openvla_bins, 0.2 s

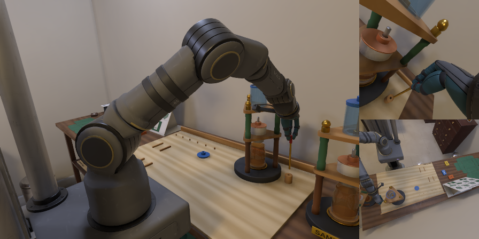R 372 57 747, 15 92 36, 73 -35 59, 0, tips 13 32 104, 17 43 106, 3 47 106. Base. Camera 492, -8 -95 -30

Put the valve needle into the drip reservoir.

124 92 119 128 128 128 0 127 128 129 128 128 128 128 128 128 128 128 128
